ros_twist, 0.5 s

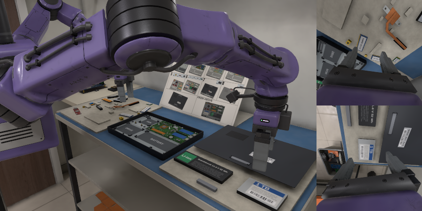R 556 -406 116, 0 0 -100, 87 50 0, 94. L 481 296 86, 2 -8 -100, 77 64 -4, 66. Base. Camera 94 -742 445, 44 83 -35, 87 -48 -4

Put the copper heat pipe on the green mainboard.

right_twist: {linear: {x: 0.000, y: 0.000, z: 0.000}, angular: {x: 0.00, y: 0.00, z: 0.00}}
right_gripper: {position: 0.094}
left_twist: {linear: {x: -0.037, y: 0.138, z: -0.040}, angular: {x: -0.03, y: -0.07, z: -0.68}}
left_gripper: {position: 0.066}
cmd_vel: {linear: {x: 0.000, y: 0.000}, angular: {z: 0.000}}
